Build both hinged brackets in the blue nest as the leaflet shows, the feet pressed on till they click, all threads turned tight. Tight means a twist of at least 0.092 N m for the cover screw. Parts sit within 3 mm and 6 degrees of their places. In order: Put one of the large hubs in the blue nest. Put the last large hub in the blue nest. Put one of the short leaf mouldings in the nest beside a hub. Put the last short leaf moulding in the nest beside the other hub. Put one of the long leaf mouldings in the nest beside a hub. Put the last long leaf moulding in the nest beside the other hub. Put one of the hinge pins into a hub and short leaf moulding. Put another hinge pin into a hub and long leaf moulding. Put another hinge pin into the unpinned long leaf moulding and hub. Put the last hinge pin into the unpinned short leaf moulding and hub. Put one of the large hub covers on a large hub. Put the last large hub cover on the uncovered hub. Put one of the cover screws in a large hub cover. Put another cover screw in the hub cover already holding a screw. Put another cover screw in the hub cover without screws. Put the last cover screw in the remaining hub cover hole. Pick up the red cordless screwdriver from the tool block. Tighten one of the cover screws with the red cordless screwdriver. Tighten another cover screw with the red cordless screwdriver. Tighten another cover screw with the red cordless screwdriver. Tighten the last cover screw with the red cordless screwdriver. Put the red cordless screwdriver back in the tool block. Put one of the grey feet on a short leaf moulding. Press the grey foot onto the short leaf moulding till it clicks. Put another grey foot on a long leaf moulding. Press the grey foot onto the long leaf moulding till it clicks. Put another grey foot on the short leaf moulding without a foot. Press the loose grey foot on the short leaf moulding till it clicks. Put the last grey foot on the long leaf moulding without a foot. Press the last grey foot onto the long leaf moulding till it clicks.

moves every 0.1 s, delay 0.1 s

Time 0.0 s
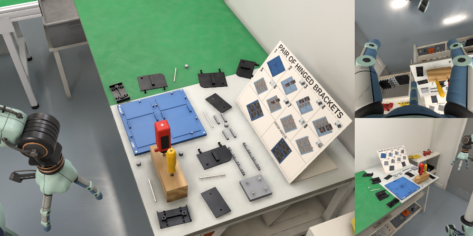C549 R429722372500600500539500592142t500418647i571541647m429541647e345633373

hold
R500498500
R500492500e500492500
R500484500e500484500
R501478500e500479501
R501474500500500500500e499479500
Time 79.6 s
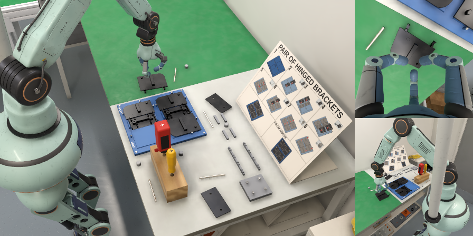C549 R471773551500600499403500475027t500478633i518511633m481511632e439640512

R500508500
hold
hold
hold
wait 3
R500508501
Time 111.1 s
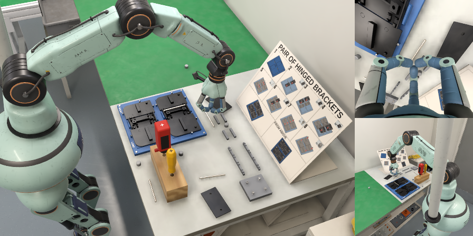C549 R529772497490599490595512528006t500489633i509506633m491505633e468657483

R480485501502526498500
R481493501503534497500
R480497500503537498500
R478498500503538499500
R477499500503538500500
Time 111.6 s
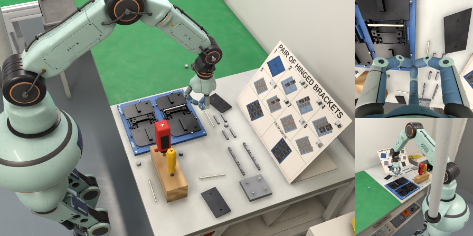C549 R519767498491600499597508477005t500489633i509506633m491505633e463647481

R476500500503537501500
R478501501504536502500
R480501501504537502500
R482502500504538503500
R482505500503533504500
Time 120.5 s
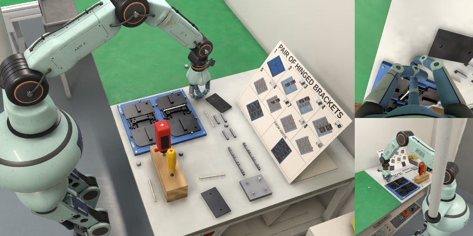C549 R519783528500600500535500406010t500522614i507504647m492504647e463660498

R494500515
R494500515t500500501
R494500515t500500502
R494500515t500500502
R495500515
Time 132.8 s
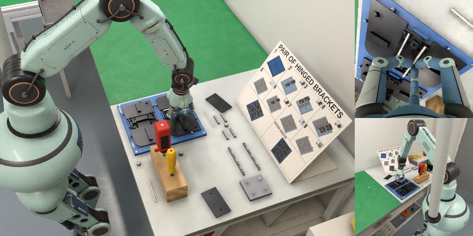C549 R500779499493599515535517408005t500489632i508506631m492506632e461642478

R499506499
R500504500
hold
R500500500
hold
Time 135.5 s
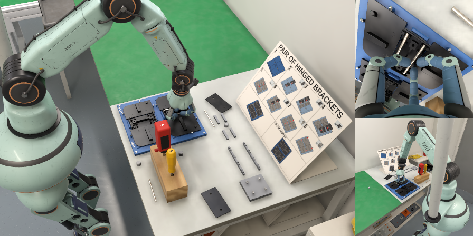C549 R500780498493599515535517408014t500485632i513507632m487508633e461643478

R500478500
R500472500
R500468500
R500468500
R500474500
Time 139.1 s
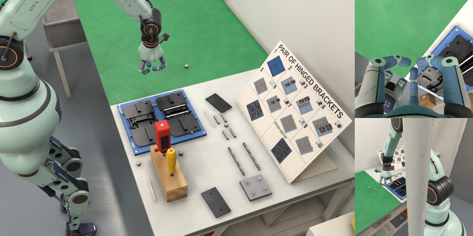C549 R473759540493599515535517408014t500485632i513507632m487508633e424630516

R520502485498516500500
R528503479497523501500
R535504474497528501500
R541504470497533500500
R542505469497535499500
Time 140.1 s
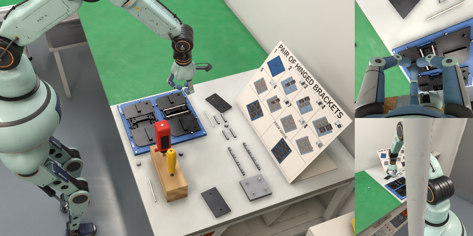C549 R511763512505600508436509424015t500485632i513507632m487508633e440647504

R529506480499535497500
R526508482500532497500
R526512481500521498500
R526518480500508499500
R518526487
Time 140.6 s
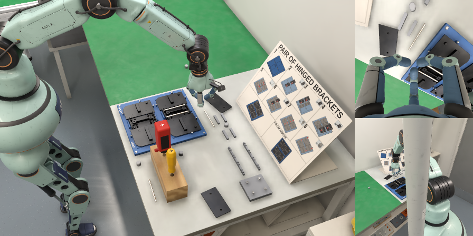C549 R524767502510599504407511464015t500485632i513507632m487508633e445656500

R509530494
R502524499
R500516500
hold
R500503500
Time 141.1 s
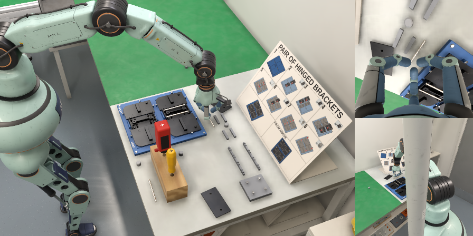C549 R529780498511599504407512465015t500485632i513507632m487508633e450669498

hold
hold
hold
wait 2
R500505499t500498500i502501500m498501500
R499510498
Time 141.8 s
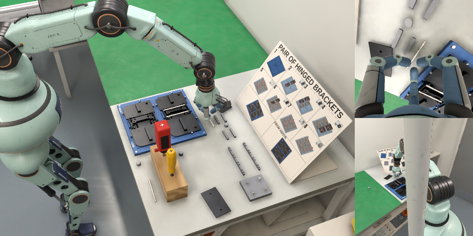C549 R529780498511599504407512465015t500485632i513507632m487508633e450669498

R499511498
R500510499
R500509499
R500508500
hold
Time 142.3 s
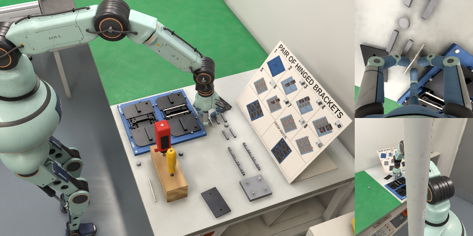C549 R529786497511599504407512465019t500483632i515508632m485509633e451673497

R500502500t500500501
R500502500
Rt500499502
Rt500504501i496498500m504497500
hold
Rt500504501i496498500m504497500
Rt500499500i499500499m501500499
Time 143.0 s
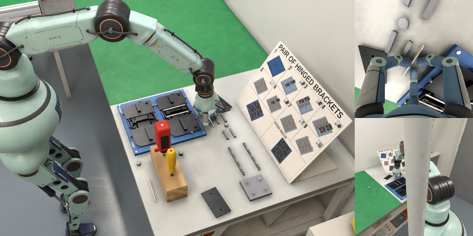C549 R529787497512599504407512465011t500488632i512507632m488507633e451673497

Rt500502499i496498497m505498497
Rt500505497i492495494m508495494
Rt500507496i490494493m510494493
Ri493495495
Rt500504498i495498498m505497497
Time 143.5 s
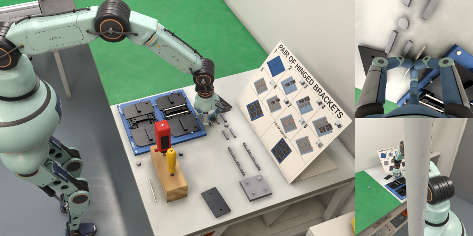C549 R529787497511599504407512465000t500491630i506503628m494503629e451673497

Rt500501501i499500501m501499501
Rt500497503i504503504m497502504
Rt500499501i501501502m500500501
Rt500502499i498499500m502499500
Rt500500501i502502503m497502503
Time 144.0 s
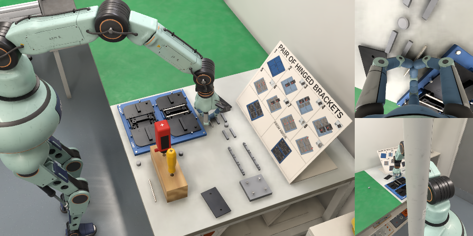C549 R529786497511599504407512465001t500490632i507504630m493503630e451673497

R500499500t500493501i507505503m490507503
R500492500m488508504
R500487500i507504502m488507503
R500485500m496502500
R500489500i501501500m501499499
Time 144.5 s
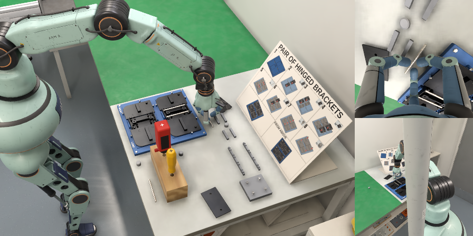C549 R529783497511599504407512465020t500483633i514508633m482511634e450670497

R500494500m503498499
hold
hold
R500494500
R500487501
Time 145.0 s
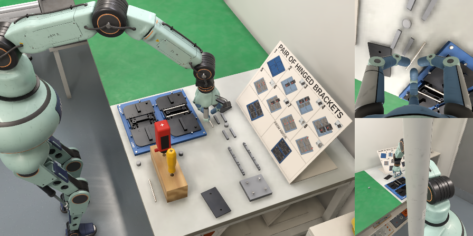C549 R529780497511599504407512465019t500483633i515509633m485509633e450668497

R498485506499500503500
R495488511498500506500
R494499514497501508500
R495510513497501507500
R497515508498500505500
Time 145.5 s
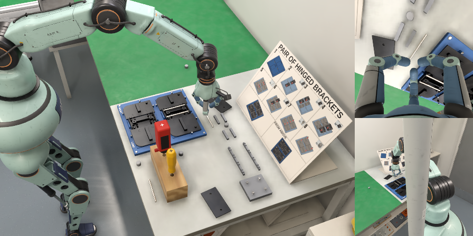C549 R527775501504600502406504466018t500483633i515509633m485509633e450668500

R499513502
R499507500
R500502500
hold
hold
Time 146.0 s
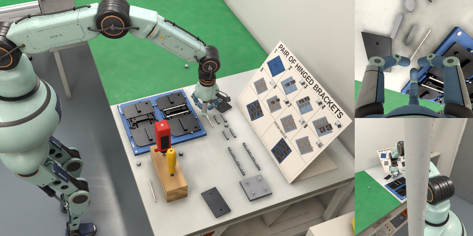C549 R526780503500600500406500466018t500483633i515509633m485509633e451673502

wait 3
R501506500
R501511501500501500500
R501512501
R500511500
R500509500
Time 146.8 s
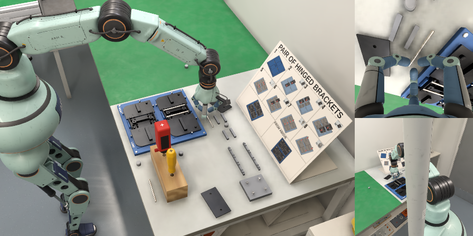C549 R527784503500600500406500466018t500483633i515509633m485509633e452676502

R500508500
hold
hold
hold
hold
R500501500t500505500i496497500m504497500
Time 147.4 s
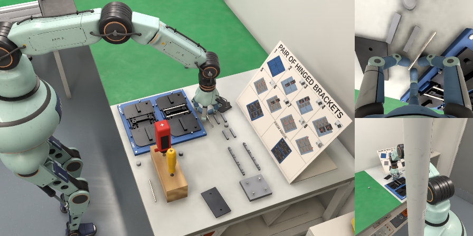C549 R527787503500600500406500466018t500483633i515509633m485509633e452678502

hold
R500501500i496497500m504498500
Rt500500499i498499499m502499499
Rt500503497i494497496m506497496
Rt500503498i495497497m504498497
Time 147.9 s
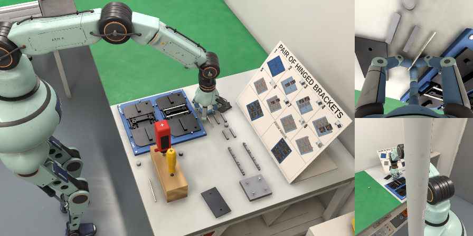C549 R526787503500600500406500466008t500488632i510506632m490506632e452679502

hold
hold
R500497502
R499495506
R497497511
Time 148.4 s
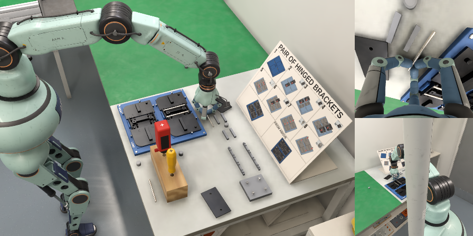C549 R526786504500600500406500466005t500488631i508506631m492506631e452678503

R495500515
R496502513
R498503508
R499502503
R500501501
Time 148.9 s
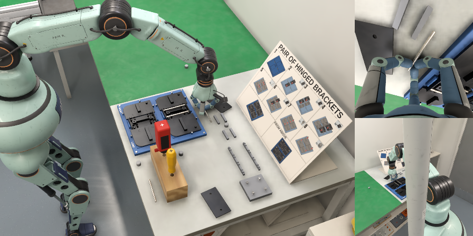C549 R525787509500600500406500466005t500488631i507506631m492506631e452677505

hold
hold
Ri499498498
Rt500501500i501499499m500499500
Rt500497501i505501501m496501501
Rt500495501i507502501m494502501
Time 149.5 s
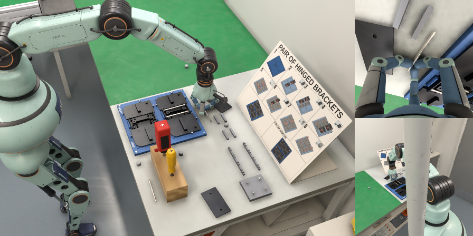C549 R525787509500600500406500466005t500488631i508506631m492506631e452677505

Rt500495501i507503501m494502501
Ri504502501
hold
hold
hold
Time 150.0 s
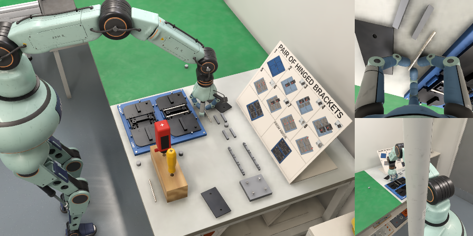C549 R525787509500600500406500466018t500483632i515508633m485508632e452677505

hold
R500494500
R500487500
R500481499
R500478497
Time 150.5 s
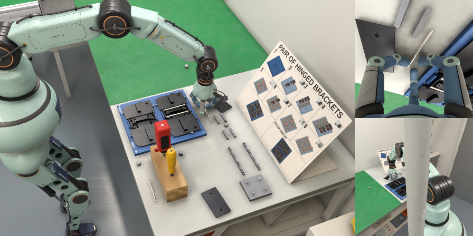C549 R525784509500600500406500466018t500483632i515508633m485508632e451675505

R504485489
R507494482
R505504486
R502508494
R500506499
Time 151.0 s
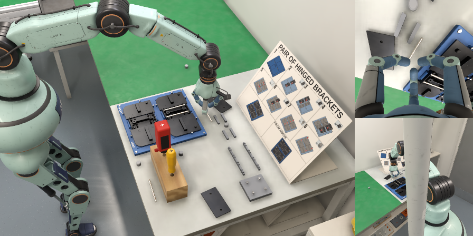C549 R527779504500600500406500466018t500483632i515508633m485508632e451674502

R500502500
hold
hold
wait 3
R502505500
R503510500500499500500
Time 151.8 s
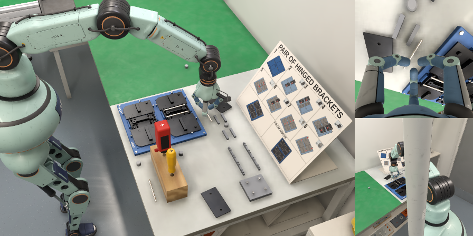C549 R527780504500600500406500466018t500483632i515508633m485508632e451674502

R502512500
R501511500
R501510500
R501508500
R500504500
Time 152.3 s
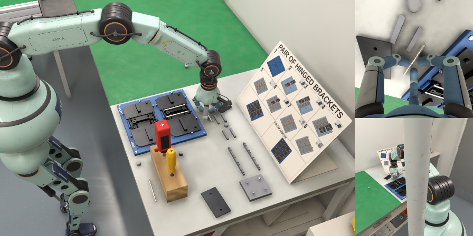C549 R528786503500600500406500466018t500483632i515508633m485508632e452680502

hold
hold
R500501500500499500500t500505500i495498500m504498500
hold
R500501501500500500500t500505500i496497500m504498500
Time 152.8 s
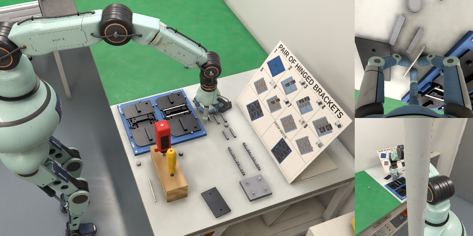C549 R528787503500600500406500465017t500484632i514508633m486508632e453680502

Rt500501499i498499499m501499499
Rt500504497i494497496m505497496
R500501500t500503498i496497497m504498497
hold
hold
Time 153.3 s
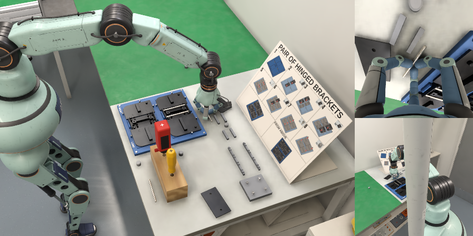C549 R528787504500600500406500465006t500489631i508506631m491506631e453680502

R500496500
R500491500
R500488500
R500486500
R500479500
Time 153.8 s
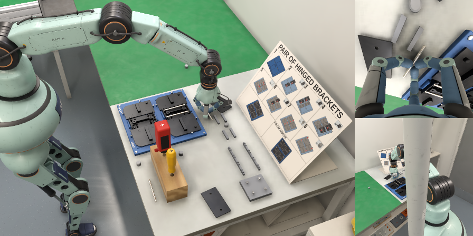C549 R528784504500600500406500465005t500489631i508506631m492507631e452677502

R498472499
R489467497
R479467494500498500500
R474477493502486501500
R471489492503473502500
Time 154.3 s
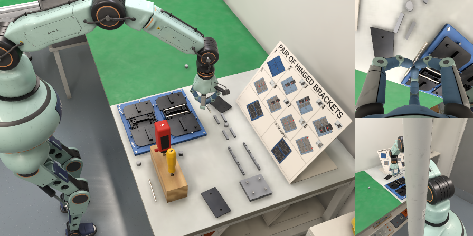C549 R523770502501600500407501464005t500489631i508506631m492507631e448663502

R467497490504466501500
R462499489504464500500t500503499i497497498m503497498
R456499487505462500500
R452499486505463500500t500504498i496496497m503496498
R453500487505463499500
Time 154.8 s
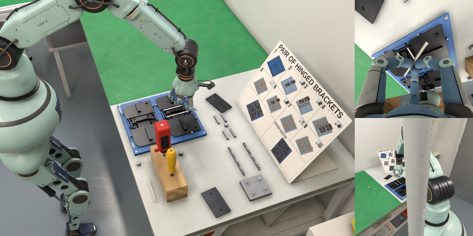C549 R501767497498600507450505414004t500489631i507506631m493506631e437643496

R455501488505463499500i496496496m504496497
R459501489505463498500t500505497i495495495m504496496
R463501489506463498500i496496496
R467503490505467498500t500504498m503496497
R469506492504473498500
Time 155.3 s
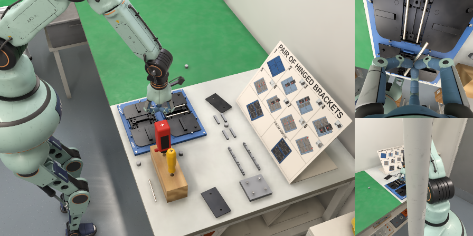C549 R479767490495599514515515402004t500489631i507506631m493506631e430634491

R473512493503485499500i497496497
R478517494501495500500
R487518496
R496514498
R500508500
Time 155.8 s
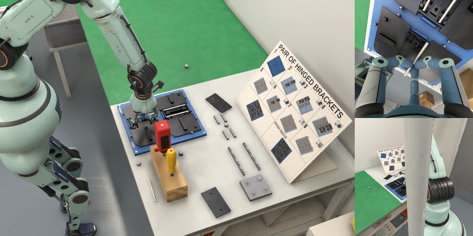C549 R468774488494598516534517407004t500489631i507506631m493506631e431636488

hold
Rt500503499m502497498
hold
hold
hold
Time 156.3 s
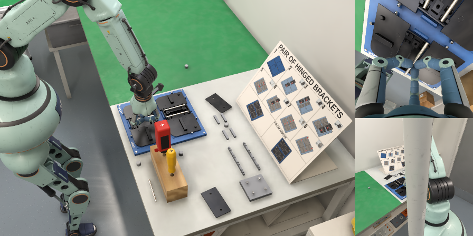C549 R468776488494599516533517407004t500489631i507506631m493506631e432637488

hold
R497506498501500498500i498497498
R495511496501500497500
R496512497
R498509499500500499500m501497498
R500508499
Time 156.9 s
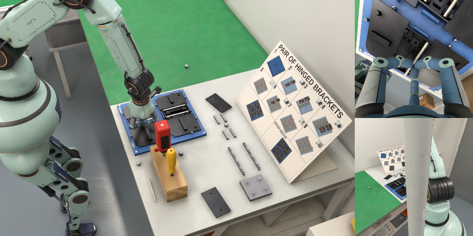C549 R466779487496598517534517407004t500489631i507506631m493506631e433638487

R500507500t500502499
hold
R500501500
hold
hold
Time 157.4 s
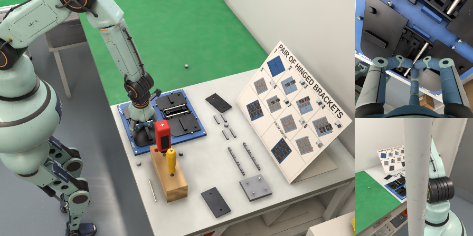C549 R466782486497599517534517407004t500489631i507506631m493506631e434640486

Rt500501499i500498498m500498499
Rt500499500i502499500m498499500
Rt500497501i505501501m495501501
Rt500496501i506501501m494501501
Rt500496501m495501501
Rt500497501m497501501
Rm498501502
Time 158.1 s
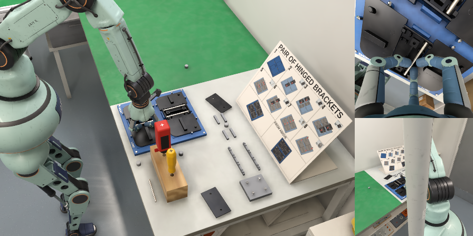C549 R466782486497599517534517407014t500485632i513507632m488507632e434640486

Rt500498502
Rm498501502
hold
R499499500
R499497500
R500497501
R500497500t500501500
R500498500t500501499m501500499
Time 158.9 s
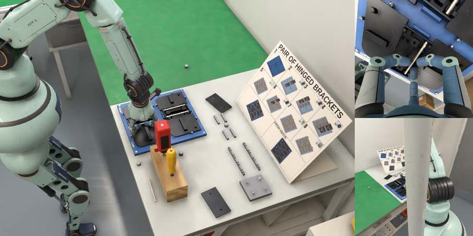C549 R466781486497599517534517407016t500484634i513507632m486508634e434639487

hold
hold
R500493500t500488500i510506501m490505500
R500484500t500485501i513508500m487507500
R500475499m489506500
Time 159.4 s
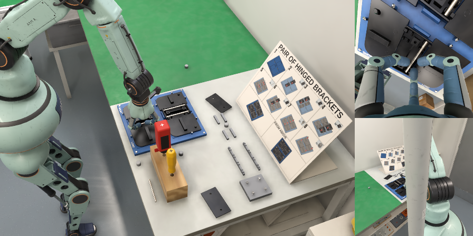C549 R466777486497599517534517407031t500475633i520511633m480512633e431637487

R499471496500499499500
R494474484500490496500
R489482471499478492500t500500499
R489491460498470489500
R491497452497467487500
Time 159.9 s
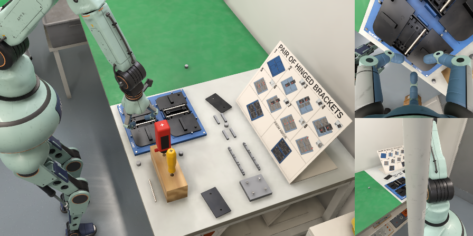C549 R463766478502599516554512417044t500470633i526515632m474515633e423628485

R496500449496465487500
R503500448495464487500
R508500446493464487500
R512500446492465487500
R517500443491465487500
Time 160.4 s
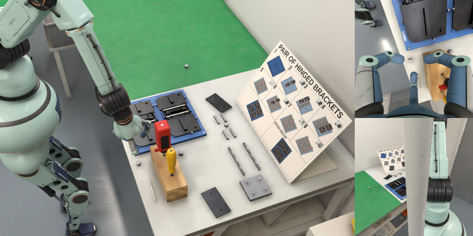C549 R464765449517598513594488467044t500470633i526515632m474515633e419629470

R521501440490465488500
R523503443489467488500
R523507450490471489500
R517517464493482493500
R510525480497493497500
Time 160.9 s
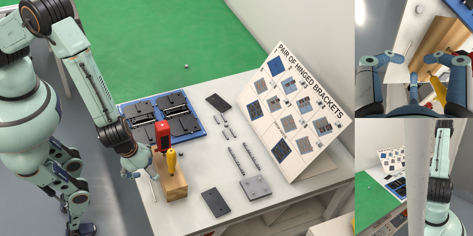C549 R476769418530595511590468529044t500470633i526515632m474515633e420641452

R505524492
R502517498
R500509501499500500500
hold
hold
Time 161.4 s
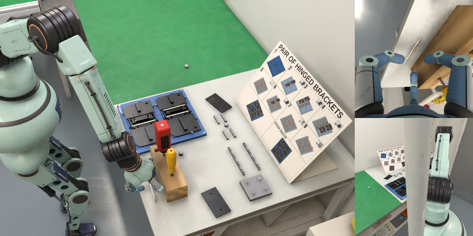C549 R477777416530595510590468531044t500470633i526515632m474515633e423647448

R500500500
Rt500509500i495497502m505497502
Rt500506506
Rt500511501i495497502m505497502
Rt500516494i495497502m505497502
Rt500517493i495497502m505497502
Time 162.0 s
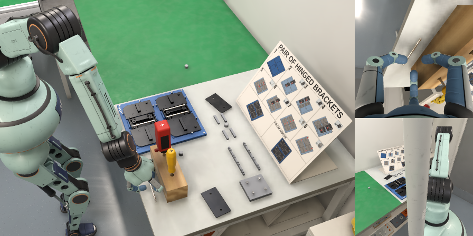C549 R477777416530595510590468531030t500480635i522512635m479512635e423647448

Rt500516492i495497502m504498502
Rt500514494i498499503m501500503
Rt500513493i500500503m499501503
Rt500512494i502501503m498501503
Rt500511494i503502503m497501503
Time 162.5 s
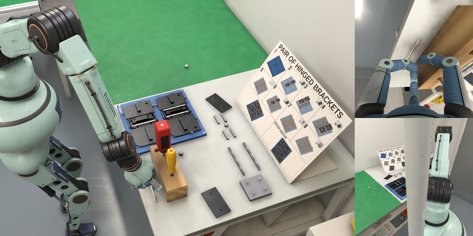C549 R477777416530595510590468531013t500503625i518510638m482511639e423647448

Rt500511494i503502503m497502503
Rt500511493i503502503m497502503
Rt500508495i503502503m497502503
R500501500t500505496i502501502m498501502
R499506500
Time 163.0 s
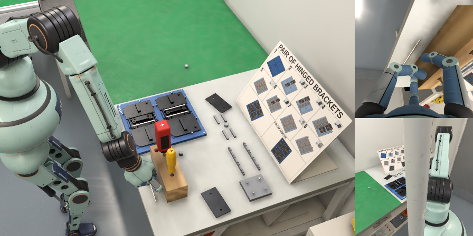C549 R477777416530595510590468531033t500520614i522513643m477513644e423647448

R499511500i502501501m498501501
R499512499t500500501i502501501m498501501
R500511499i502501501m498501501
R500509500t500500502i501501501m499501501
R500507500t500500502i501501501m499501501
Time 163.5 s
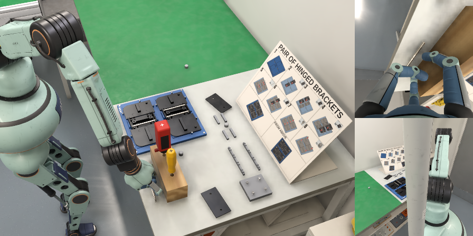C549 R477782416530595511590468530037t500522614i525514645m475515645e424651447

R500504500t500500502i501501501
Rt500500503i501500501
Rt500500504
hold
Rt500500501
